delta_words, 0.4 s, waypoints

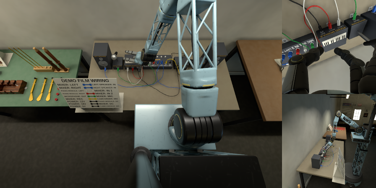R -19 914 654, -24 86 45, -91 -37 21, 30, tips 0 -27 176, 30 124 157, 0 25 178, -30 125 157. Base. Head 0 69. Camera 1104, 0 93 36, 100 0 0

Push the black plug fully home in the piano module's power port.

R right 19 down 71 near 28 tipaway 7 ccw 8 tipleft 6 close 13t500506499i500499501m500492499r500499502 B500500500 E500499
